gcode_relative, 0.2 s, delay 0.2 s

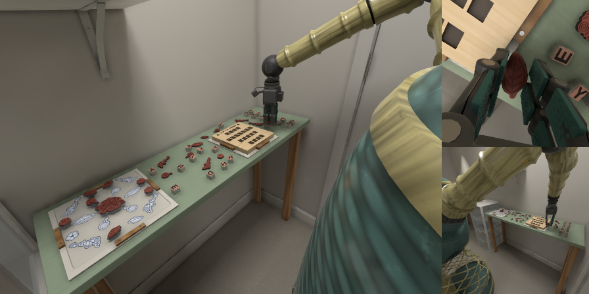R 633 -582 70, 0 0 -100, 32 -95 0, 26. Base. Camera 158 164 453, 64 -58 -51, -70 -71 -8

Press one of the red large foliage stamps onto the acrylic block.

G91 G1 X6.5 Y48.1 Z3.6 A0.3 B-0.2 C3.0 S0.0
